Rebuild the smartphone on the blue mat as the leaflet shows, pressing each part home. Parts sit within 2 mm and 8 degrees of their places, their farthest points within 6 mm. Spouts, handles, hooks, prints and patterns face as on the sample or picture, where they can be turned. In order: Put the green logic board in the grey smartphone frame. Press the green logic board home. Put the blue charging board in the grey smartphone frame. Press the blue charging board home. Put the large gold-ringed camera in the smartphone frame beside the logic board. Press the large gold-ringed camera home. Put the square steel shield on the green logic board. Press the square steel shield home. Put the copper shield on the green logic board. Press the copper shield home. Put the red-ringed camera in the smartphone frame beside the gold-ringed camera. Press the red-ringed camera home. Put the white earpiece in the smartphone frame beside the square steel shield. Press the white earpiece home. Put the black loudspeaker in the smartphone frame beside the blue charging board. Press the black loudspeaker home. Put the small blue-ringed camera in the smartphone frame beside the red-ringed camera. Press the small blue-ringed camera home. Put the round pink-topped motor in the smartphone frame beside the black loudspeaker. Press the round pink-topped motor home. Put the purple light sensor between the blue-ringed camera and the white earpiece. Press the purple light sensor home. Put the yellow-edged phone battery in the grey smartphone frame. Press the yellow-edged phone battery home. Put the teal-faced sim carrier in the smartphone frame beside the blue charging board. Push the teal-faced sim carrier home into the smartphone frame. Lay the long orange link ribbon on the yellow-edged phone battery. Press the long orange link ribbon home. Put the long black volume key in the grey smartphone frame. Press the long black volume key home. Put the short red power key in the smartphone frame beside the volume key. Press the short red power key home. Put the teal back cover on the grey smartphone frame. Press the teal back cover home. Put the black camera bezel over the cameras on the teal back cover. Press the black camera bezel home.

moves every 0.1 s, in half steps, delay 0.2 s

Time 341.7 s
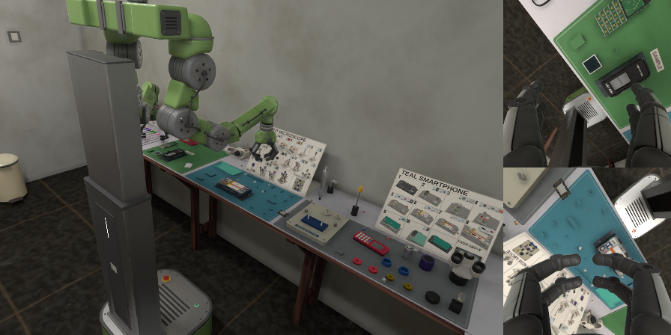C526 R525650575500600502402500478014t519485630i518515631m482515631r482485631e473604519 L373666669500600500597500524126t519574647i518426647m482426647r482574647e381611593

B538437501
B539436501
B539435500
B538435500
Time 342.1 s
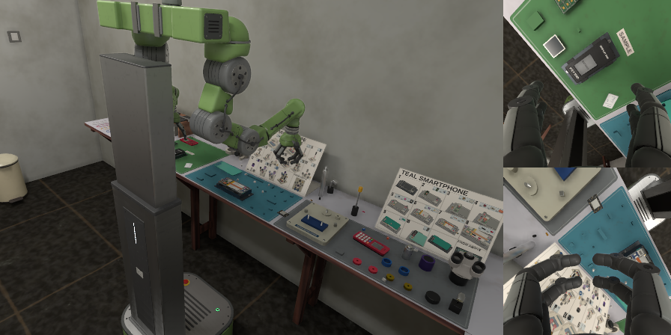C526 R553650570500600502403500478014t519485630i518515631m482515631r482485631e501604515 L401666664500600500597500524126t519574647i518426647m482426647r482574647e409611588

B537436500
B537438501
B535441501
B534444501
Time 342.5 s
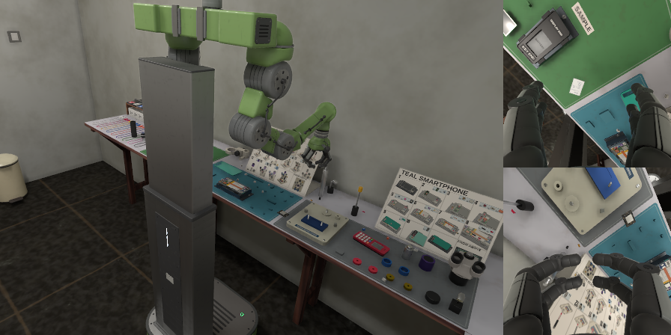C526 R584651565500600502403500478014t519485630i518515631m482515631r482485631e532604509 L432666659500600500597500524126t519574647i518426647m482426647r482574647e439611583

B531448500
B529452500
B525458500
B522464500
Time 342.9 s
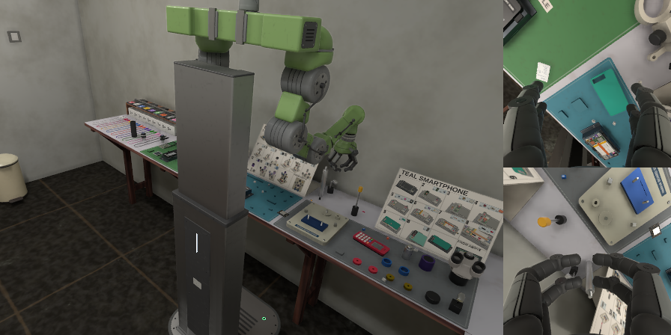C526 R611651561499600503403500477014t519485630i518515631m482515631r482485631e559604505 L459666654500600500597500524126t519574647i518426647m482426647r482574647e466611578

B518470500
B514476500
B510483500
B506490500
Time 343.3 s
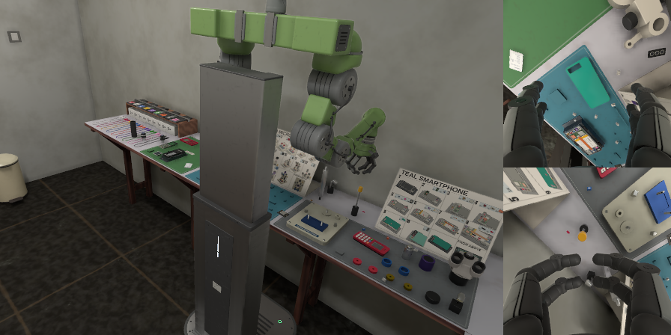C526 R629651558499600503403500477014t519485630i518515631m482515631r482485631e577604502 L477666651499600500597501524126t519574647i518426647m482426647r482574647e484611575

hold
hold
hold
hold
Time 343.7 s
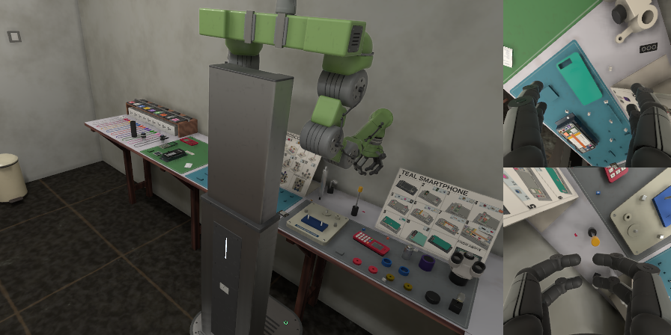C526 R635651557499600503403500477014t519485630i518515631m482515631r482485631e582604501 L483666650499600500597501524126t519574647i518426647m482426647r482574647e490611574

hold
hold
hold
hold
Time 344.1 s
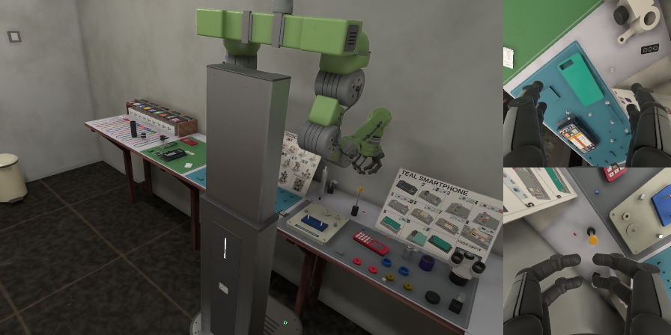C526 R634650557500600502403500477014t519485630i518515631m482515631r482485631e582604501 L481666651500600500597500524126t519574647i518426647m482426647r482574647e489611574

hold
hold
R508504502500510500500 Lt500495500i500505500m500504500r500496500
R517516507500522500500 Lt500490500i500510500m500510500r500490500
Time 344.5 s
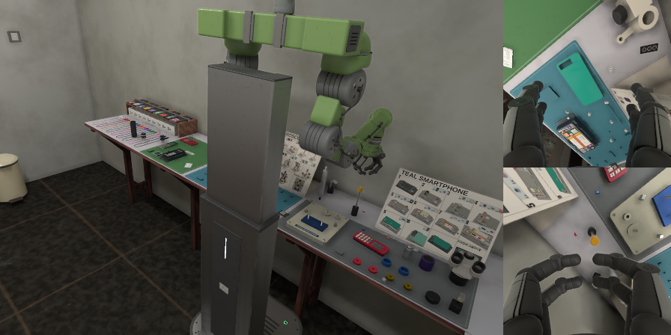C526 R634650557500600502403500477014t519485630i518515631m482515631r482485631e582604501 L482666651500600500597500524126t519574647i518426647m482426647r482574647e489611574

R527530510502542501500 Lt500488500i500511500m500511500r500489500
R530538511503558499500 Lt500490500i500509499m500511499r500490499
R528540508503572499500 Lt500493500i500509499m500509499r500491499
R522540505504580497500 Lt500495500i500503500m500504500r500496500
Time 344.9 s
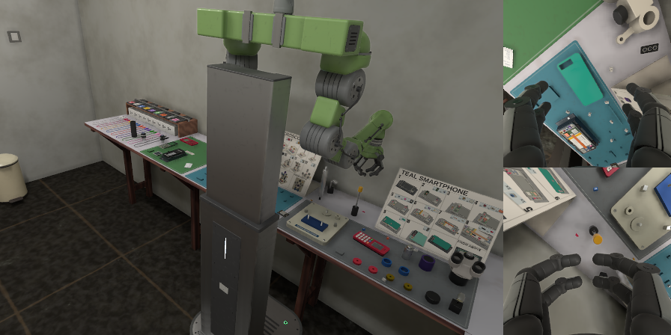C526 R637654559500600502400500493014t519485630i518515631m482515631r482485631e584606503 L482666651500600500597500524113t519564647i518435648m482435647r482565647e489611574

R518540500504582497500 Lt500496500i500504500m500503500r500496500
R514540499504582497500 Lt500503501i500504501m500506501r500495501
R514540496504582497500 Lt500499501i500513501m500514501r500487501
R512540495504582497500 Lt500499500i500501500m500501500r500499500
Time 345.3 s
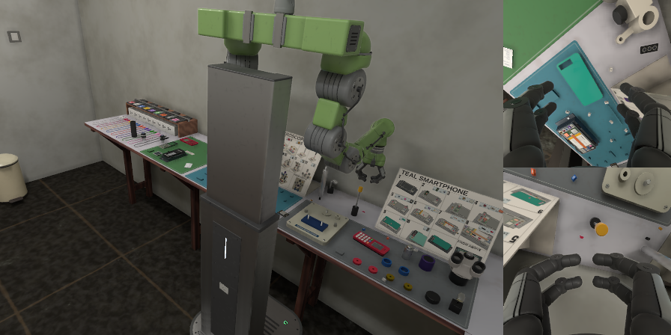C526 R643662561502600504411500545014t519485630i518515631m482515631r482485631e587611505 L482666651500600500597500524098t519556647i518442647m482443647r482558647e489611574

R512540495502582496500 Lt500495500i500504500m500503500r500496500
R512540495502582496500 Lt500499499i500495499m500493499r500506499
R514542494502584496500
R515542492502582496500
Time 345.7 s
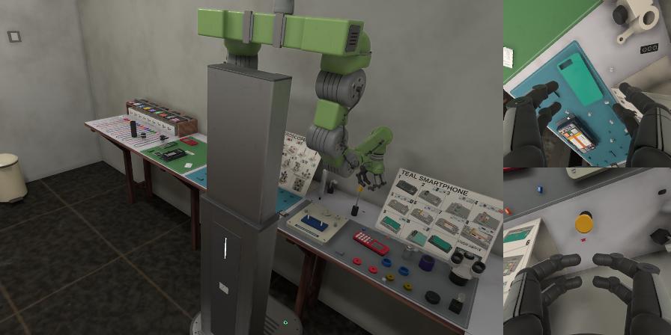C526 R645671560506600503450501586014t519485630i518515631m482515631r482485631e587615504 L482666651500600500597500524091t519555647i518448648m482449647r482551647e489611574

R516544491501580498500
R516546491501574498500
R514550491499560497500
R508552493499544497500
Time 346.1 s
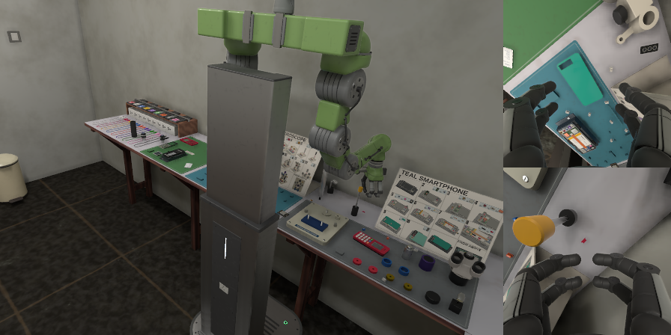C526 R649680559509600499505501600014t519485630i518515631m482515631r482485631e588618506 L482666651500600500597500524094t519555647i518445647m482445646r482555647e489611574

R506550494501524498500
R502544496
R500532496
R499518497
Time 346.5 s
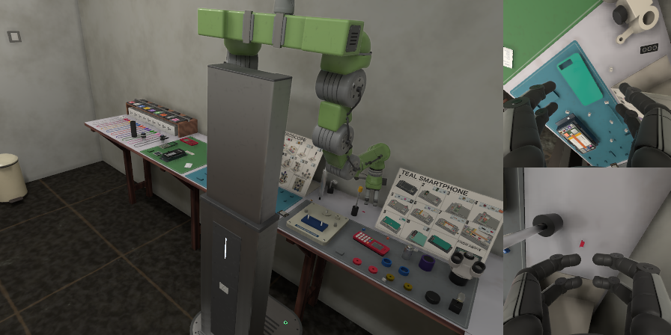C526 R651691558509600496537501593014t519485630i518515631m482515631r482485631e590619508 L482666651500600500597500524094t519555647i518445647m482445646r482555647e489611574

R499508497
R499504497
hold
R501500498
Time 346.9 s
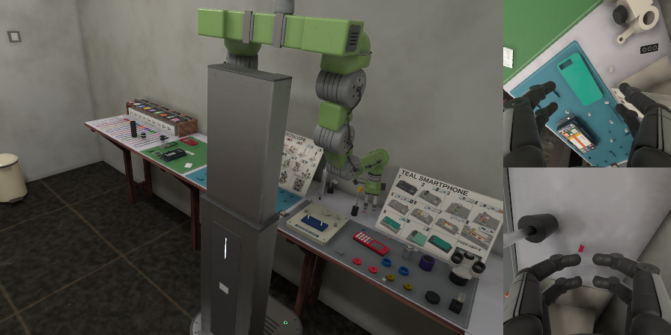C526 R651695558509600496538500593014t519485630i518515631m482515631r482485631e590619508 L482666651500600500597500524094t519555647i518445647m482445646r482555647e489611574

hold
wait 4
L499492497
L499488497
hold
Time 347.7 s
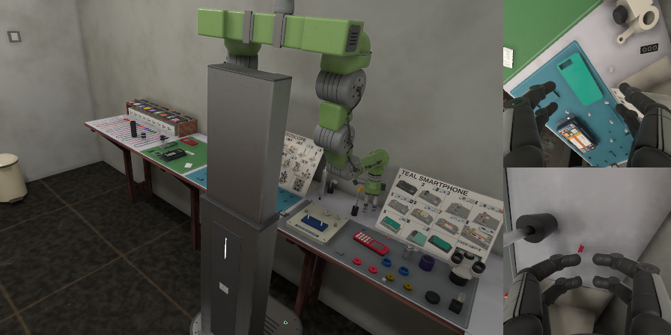C526 R651696558509600496537500593014t519485630i518515631m482515631r482485631e591619508 L482666651500600500597500524094t519555647i518445647m482445646r482555647e489611574

hold
hold
R496508495
R494518490501502498500
R490524488
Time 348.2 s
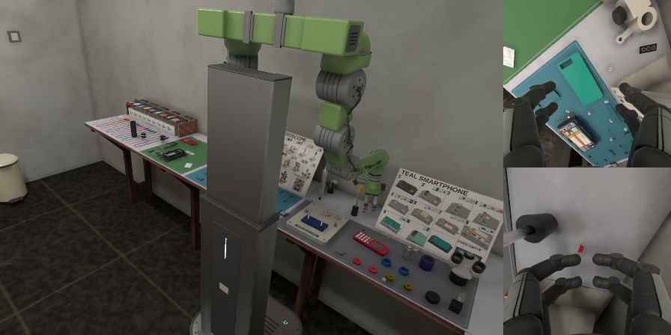C526 R651696558509600496537500593014t519485630i518515631m482515631r482485631e591619508 L482664651500600500597500524094t519555647i518445647m482445646r482555647e489611574

R494524490
R495522493
R498514495
R499508497
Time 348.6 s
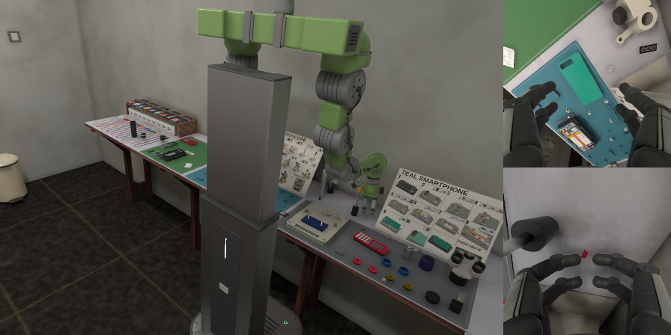C526 R650700556510599496538500592014t519485630i518515631m482515631r482485631e589620507 L482665651500600500597500524094t519555647i518445647m482445646r482555647e489611574

hold
hold
R499500497t500502501i500498501m500497500r500503500
R500498496t500504500i500495500m500495500r500505500
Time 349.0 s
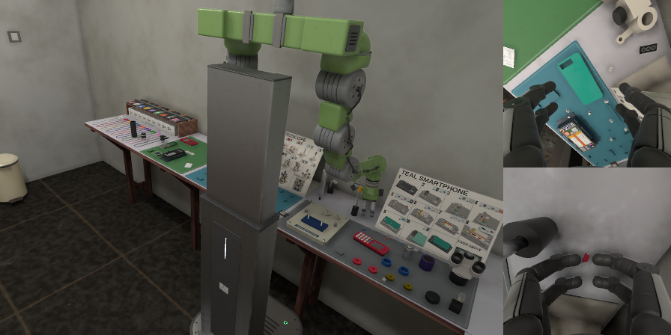C526 R650702556510599496538499592014t519485630i518515630m482515631r482485631e590620507 L482665651500600500597500524094t519555647i518445647m482445646r482555647e489611574

Rr500505500
R499498497t500504500i500495500m500495500r500505500
Rt500503500i500495500m500495500r500505500
Rt500503500i500495500m500495500r500505500
Rt500504500i500495500m500495500r500505500
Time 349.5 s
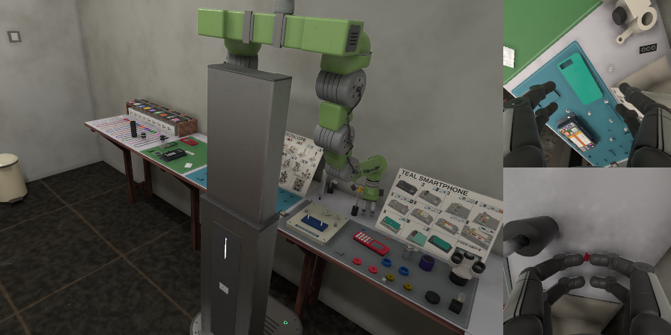C526 R650702556510599496538500592005t519489630i518510630m482511631r482490631e589620507 L482665651500600500597500524094t519555647i518445647m482445646r482555647e489611574

Rt500501499i500498498m500498498r500502498
Rt500502497i500495496m500496496r500504496
Rt500503497i500494495r500504496
Rt500505498i500492496m500493497r500507497
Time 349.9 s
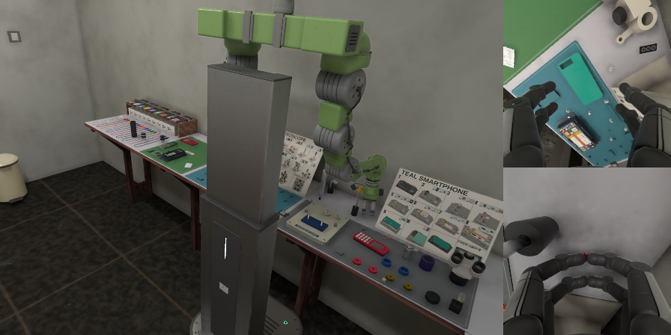C526 R650702556510599496538500592001t519491631i518508632m482507631r482493631e589620507 L482665651500600500597500524094t519555647i518445647m482445646r482555647e489611574

R499492497t500506497i500492496m500493497r500507497
R499484497r500506497
R499478497t500505497m500494497r500506497
R500472500500498500500i500492496m500495497
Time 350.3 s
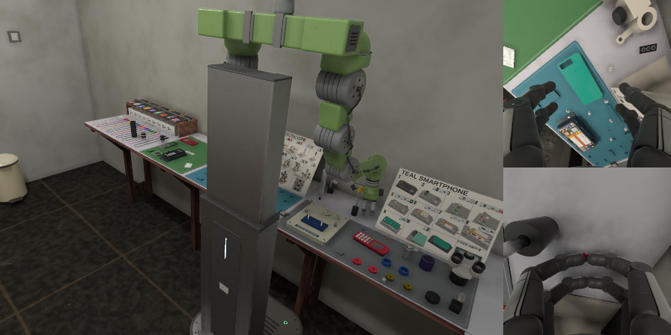C526 R650702556510599496538500592001t519490631i518508631m482506630r482494630e589620506 L482665651500600500597500524094t519555647i518445647m482445646r482555647e489611574

R498460499500490500500r500505497
R498442499500480500500i500493496
R494416499500462500500t500504498m500495498
R489394499500444500500
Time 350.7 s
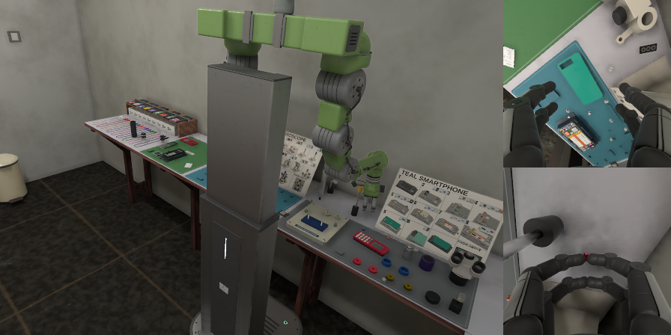C526 R650696556510599497536500593001t519490631i518508631m482506630r482494630e588620505 L482665651500600500597500524094t519555647i518445647m482445646r482555647e489611574

R479384500499430502500
R471386503499422502500e489472492
R458396507499418502500
R446410512498418499500
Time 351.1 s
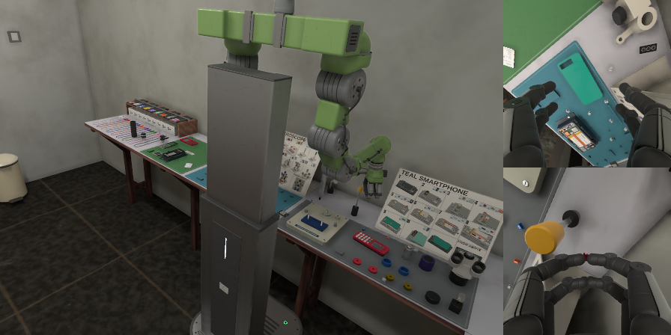C526 R647676556511599501501499600001t519490631i518508631m482506630r482494630e585619502 L482665651500600500597500524094t519555647i518445647m482445646r482555647e489611574

R432430518498418499500
R422448524499418502500
R413472524499420502500
R406492520499422502500
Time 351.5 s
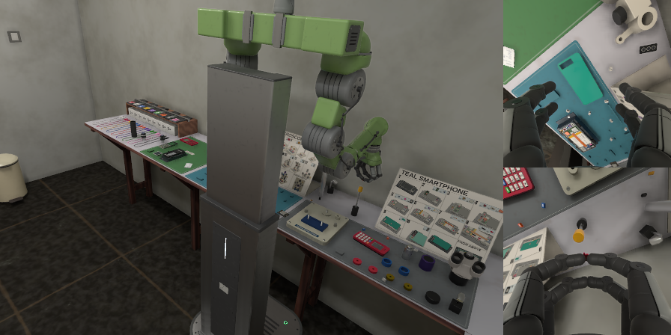C526 R637657559510599506446500584001t519490631i518508631m482506630r482494630e580613500 L482665651500600500597500524094t519555647i518445647m482445646r482555647e489611575

R408512510499426502500
R417528503499432502500
R421556499501432503500
R424580498501432503500
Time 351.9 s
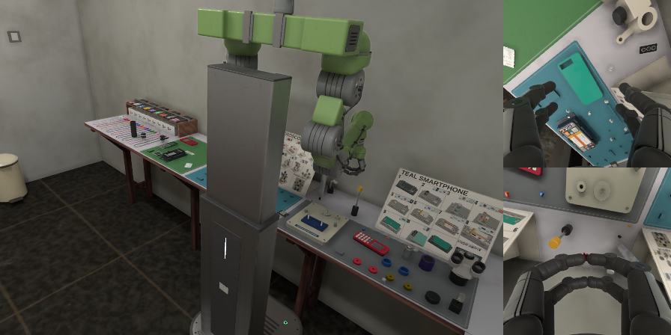C526 R618655563505599509410501544001t519490631i518508631m482506630r482494630e574612495 L482665651500600500597500524094t519555647i518445647m482445646r482555647e489611575

R434588501502440501500
R446584503502454501500
R461568502502472501500
R470552500
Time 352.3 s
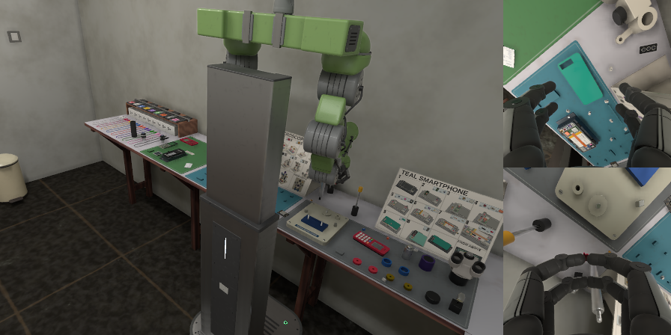C526 R603669564500600510400500499001t519490631i518508631m482506630r482494630e569616489 L482665651500600500597500524094t519555647i518445647m482445646r482555647e489611575

R485528499
R495510497
hold
R501498498500500500500
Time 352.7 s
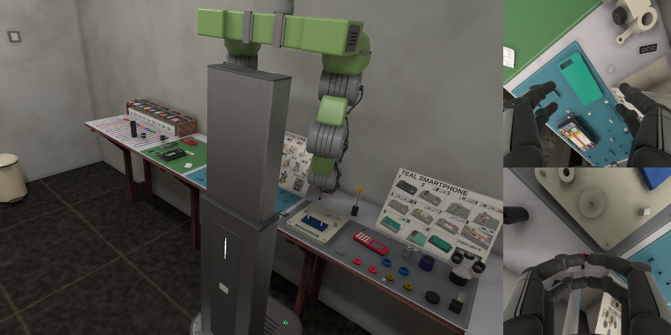C526 R597680564498600510401500486001t519490631i518508631m482506630r482494630e568618487 L482665651500600500597500524094t519555647i518445647m482445646r482555647e489611575

hold
hold
R499500497 B497504500
B492512500
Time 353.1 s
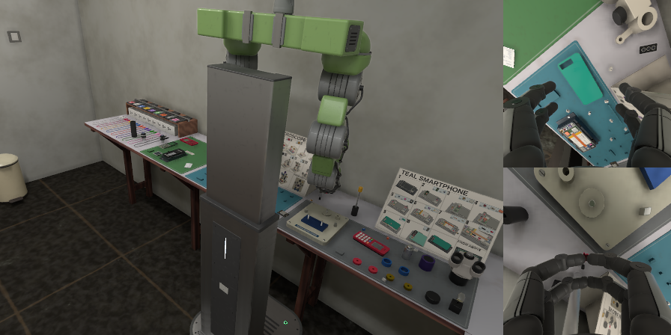C526 R597680564498599510401500486001t519490631i518508631m482506630r482494630e568618487 L482665651500600500597500524094t519555647i518445647m482445646r482555647e489611575

B486522500
B480531500
L488502501 B475539501
B470546501
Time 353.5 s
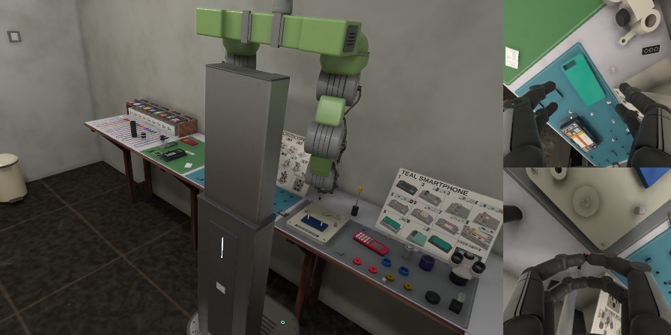C526 R593681564498599510401499486001t519490631i518508631m482506630r482494630e563618487 L478664651499600500597501524094t519555647i518445647m482445646r482555647e484611575

B467551501
B464555500
B462558500
B461559500
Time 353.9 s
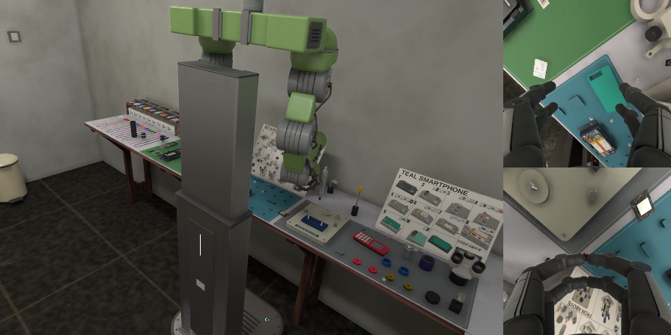C526 R570680568498599510401500486001t519490631i518508631m482506630r482494630e541618490 L455664654500600500597500524094t519555647i518445647m482445646r482555647e463611578

B461560501
B462558501
B464556501
B467551500
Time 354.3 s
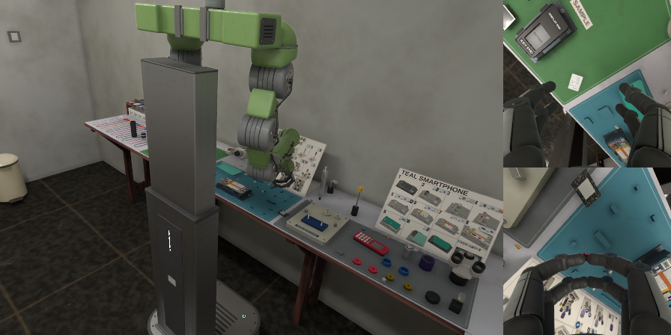C526 R541680571498599510401500486001t519490631i518508631m482506630r482494630e513618493 L427664657500600500597500524094t519555647i518445647m482445646r482555647e434611581

B470545500
B475538500
B480530501
B486522501
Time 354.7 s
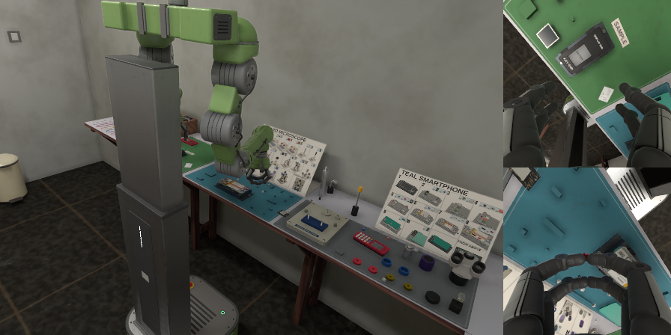C526 R515680574499600510401500486001t519490631i518508631m482506630r482494630e488618497 L400665661500600500597500525094t519555647i518445647m482445646r482555647e409611584

B491513500
hold
hold
hold
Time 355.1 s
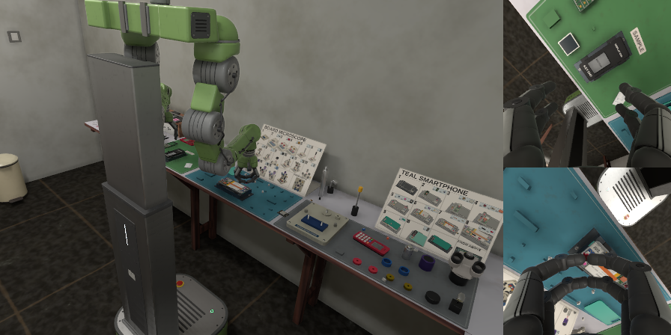C526 R504680576499599510401500486001t519490631i518508631m482506630r482494630e476618498 L388665662500600500597500525094t519555647i518445647m482445646r482555647e397611585

hold
hold
hold
hold
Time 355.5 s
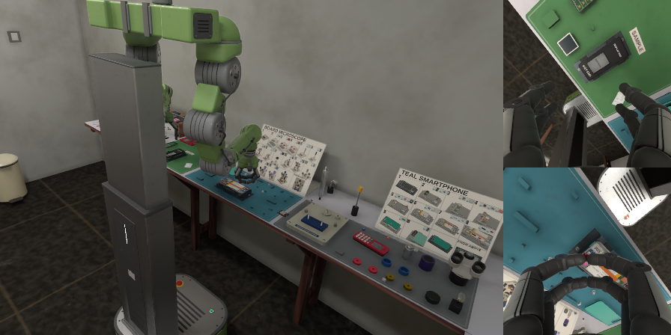C526 R505680576498599510401500486001t519490631i518508631m482506630r482494630e476618498 L390664662499600500597501525094t519555647i518445647m482445646r482555647e397611585

hold
hold
hold
R484500500
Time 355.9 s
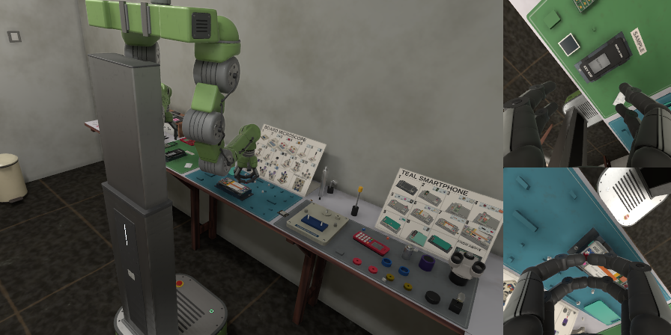C526 R504680576498599510401500486001t519490631i518508631m482506630r482494630e476618498 L389665662500600500597500525094t519555647i518445647m482445646r482555647e397611586

R465504506500494500500
R457510509500476500500
R459514510502456501500
R459516510502436501500
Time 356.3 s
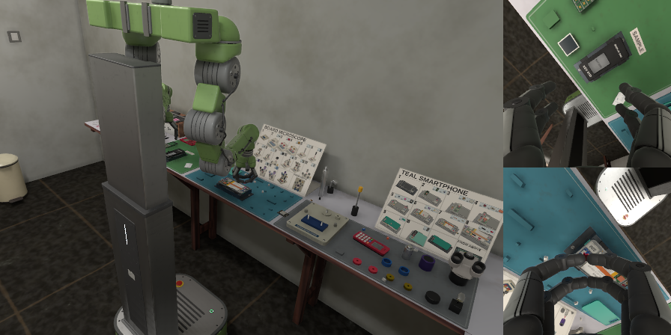C526 R501681576498600510401500484001t519490631i518508631m482506630r482494630e475619498 L389665662500600500597500525094t519555647i518445647m482445646r482555647e397611586

R460518508502428501500
R464518508500432500500
R469520506500442500500
R475522505502460501500
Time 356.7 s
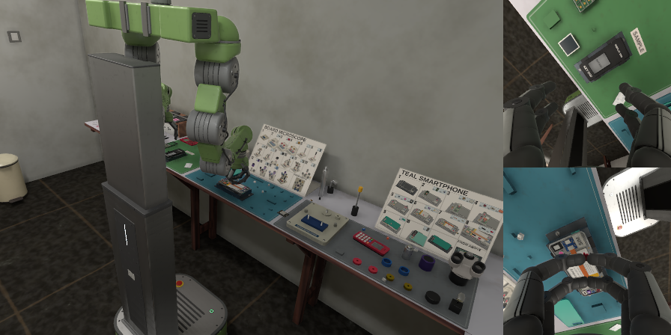C526 R492684579494599509415500447001t519490631i518508631m482506630r482494630e476619499 L389665662500600500597500525094t519555647i518445647m482445646r482555647e397611586

R478526502501478503500
R489522499
R496514498500498500500
R501508498
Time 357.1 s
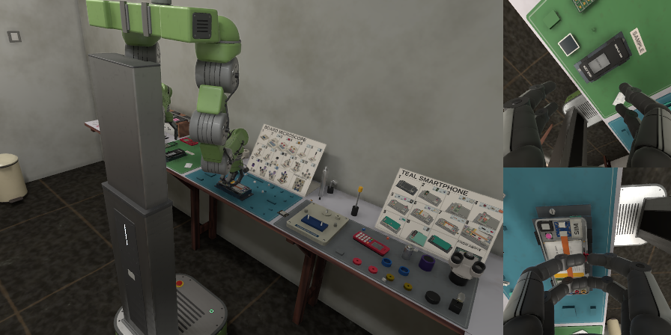C526 R486689580492599506435499424001t519490631i518508631m482506630r482494630e476619501 L389665662500600500597500525094t519555647i518445647m482445646r482555647e397611586

R501506498
hold
R500500496
hold
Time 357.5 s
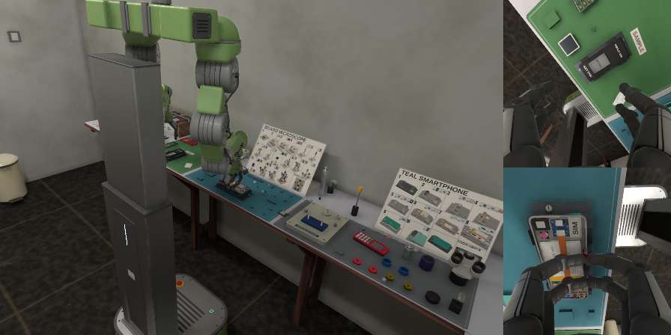C526 R486691580492599506436499423001t519490631i518508631m482506630r482494630e476620502 L389665662500600500597500525094t519555647i518445647m482445646r482555647e397611586

hold
hold
R498502499
R498506499503500499500
R498508499
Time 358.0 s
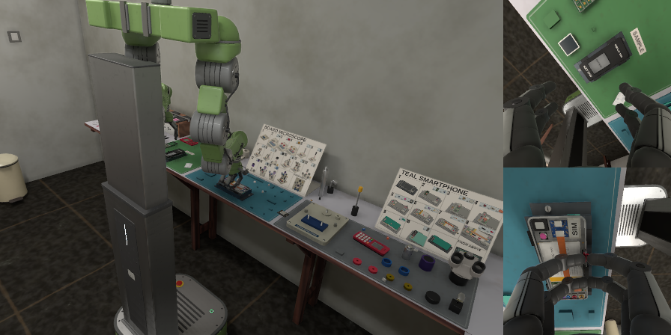C526 R486691580492599506436499423001t519490631i518508631m482506630r482494630e476620501 L389665662500600500597500525094t519555647i518445647m482445646r482555647e397611586

R499508497
R498506499
R498504499
R502502496
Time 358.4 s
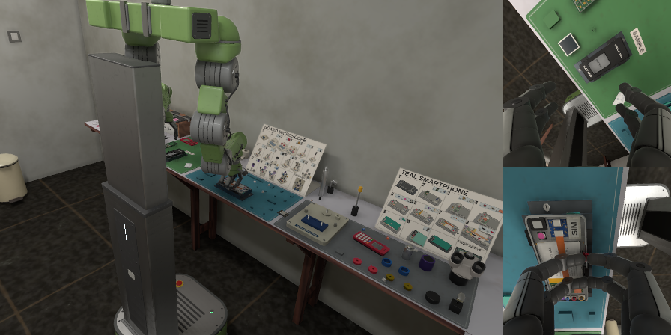C526 R486693581492599507436500423001t519490631i518508631m482506630r482494630e476620501 L389665662500600500597500525094t519555647i518445647m482445646r482555647e397611586

R503500495
hold
R499500497
hold
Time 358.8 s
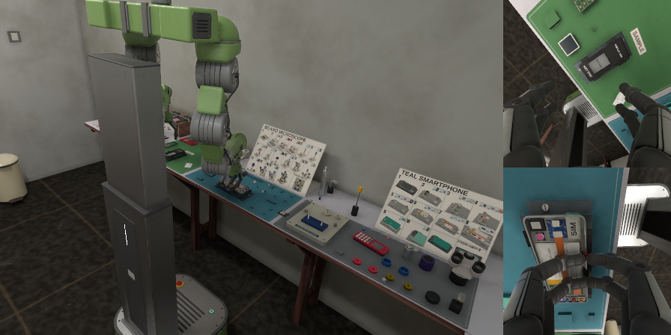C526 R486694580492599507436500423001t519490631i518508631m482506630r482494630e476620501 L389665662500600500597500525094t519555647i518445647m482445646r482555647e397611586

hold
Rt500503498i500495497m500496498r500504498
R499502497t500501499i500498499m500499499r500501499
Rt500499500i500501500m500501500r500499500
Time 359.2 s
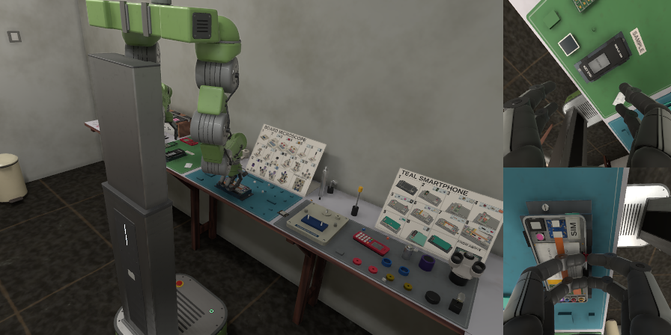C526 R486694580492599507436500423001t519490631i518508631m482506630r482494630e476620501 L389665662500600500597500525094t519555647i518445647m482445646r482555647e397611586

R499498497t500498500i500502500r500499500
R501496498t500498500i500503500m500502500r500498500
R501494498t500497500i500503500m500503500r500498500
Rt500496500i500505500m500507500r500494500
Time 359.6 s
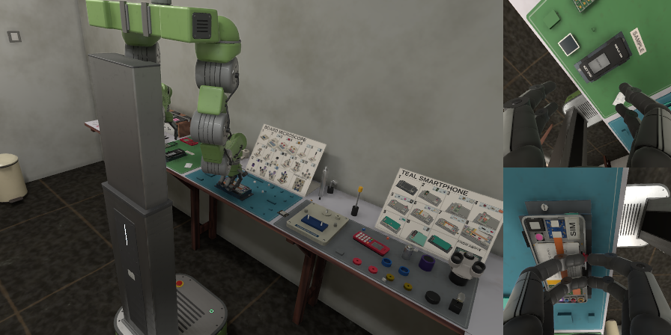C526 R486694580492599507436500423004t519489631i518509631m482507630r482493631e476620501 L389665662500600500597500525094t519555647i518445647m482445646r482555647e397611586

Rt500497500m500506500r500494500
Rt500499500
hold
R500498500t500505500i500496500m500497500r500503500
